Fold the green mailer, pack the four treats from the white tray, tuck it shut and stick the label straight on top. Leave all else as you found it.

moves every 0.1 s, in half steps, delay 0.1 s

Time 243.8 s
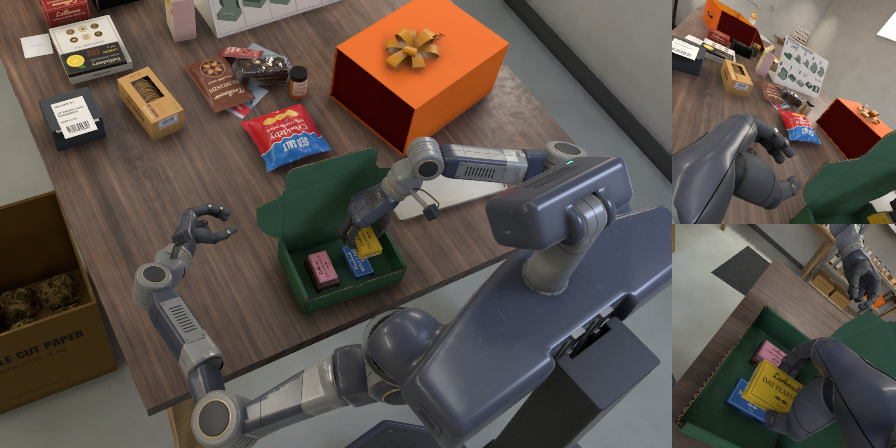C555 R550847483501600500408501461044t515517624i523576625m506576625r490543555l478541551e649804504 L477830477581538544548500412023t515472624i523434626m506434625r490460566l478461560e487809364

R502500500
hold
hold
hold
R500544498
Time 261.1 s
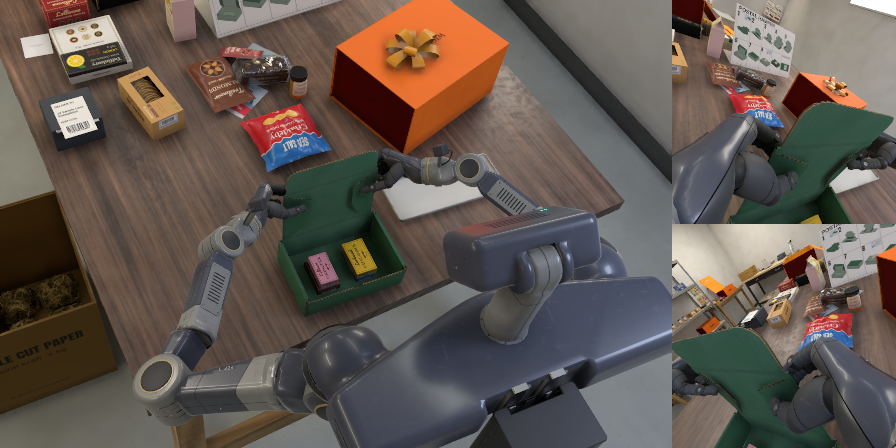C555 R546830506421544457452500588003t515532623i523551624m506550624r490541557l479541552e660818457 L513830491585544529532500405004t515466623i523446624m507448624r490458556l478458551e462804374

Rt500518494i498488496m499489495r499501499 Lt500479492i498509496m498510495
R497502493t501520493i498488495m500489494l500501499 Lt500480492m498510495
Rt500515495i498492496m500492495 Lt500485494i499507497m499507496
R503500494500498500500t499506499i498498499m497497499r501500500 L498500498500502500500t500495498i500502499m501503498
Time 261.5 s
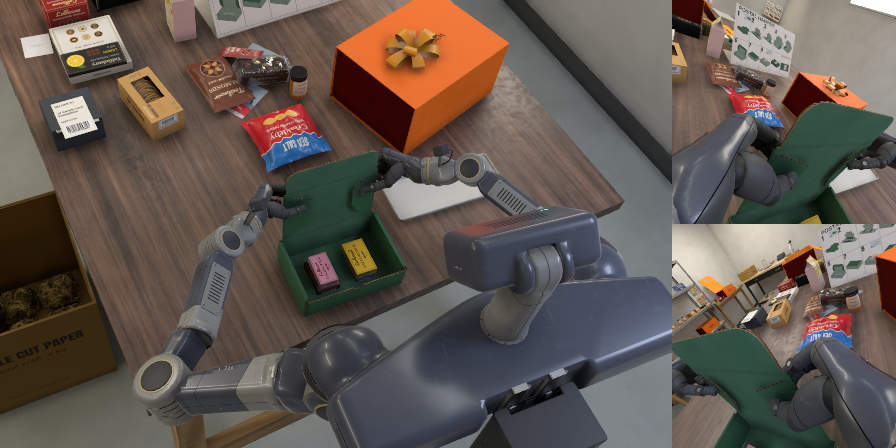C555 R547830507421544457452500588003t516531624i524549625m508548624r490542556l478542551e660818457 L513830491585544529532500405003t515465623i523446624m505448624r490457556l478458551e462804374

R509498495502494500500t499500500i499501500m497501500l500499500 L493500493500504500500t501501500i501499500m501499500
R516500501500490500500t499498500i500502500m498502500 L485500490500510500500t500502500i500498500m501498500
R522500503500484500500t499497499i500503499m499503499 L480498487500516500500t500503500i500496500m501497500
R517496505500480500500t500496499i499503499m499503499 L485496490500520500500t500503500i500496500m501496500
